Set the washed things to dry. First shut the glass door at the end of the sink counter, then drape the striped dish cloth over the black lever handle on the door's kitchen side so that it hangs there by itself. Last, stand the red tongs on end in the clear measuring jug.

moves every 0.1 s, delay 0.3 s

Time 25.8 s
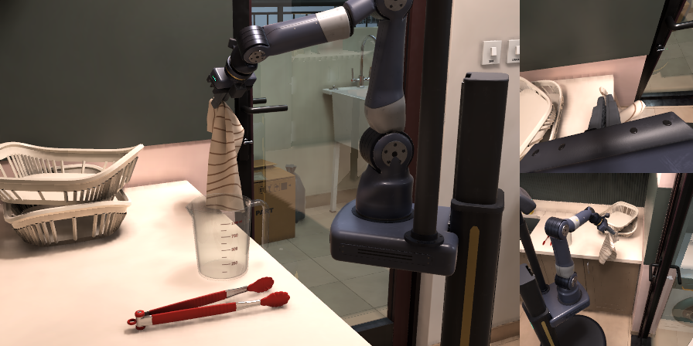C517 R471571634459571558581500558004e579504612

hold
hold
hold
hold
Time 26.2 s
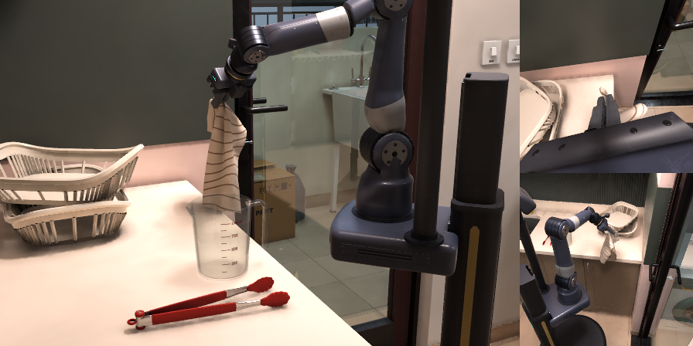C517 R471571634459571558581500558004e579504612

hold
hold
hold
hold
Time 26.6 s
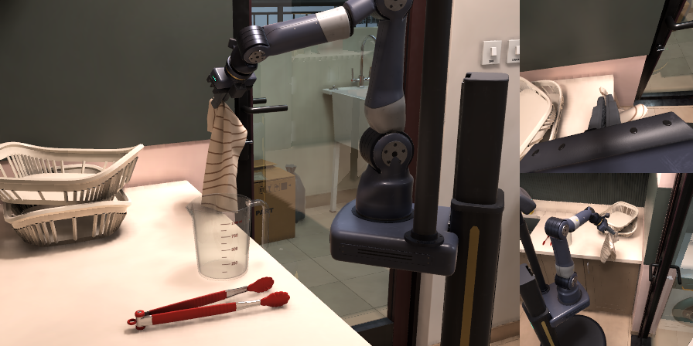C517 R471571634459571558581500558004e579504612

hold
hold
hold
hold
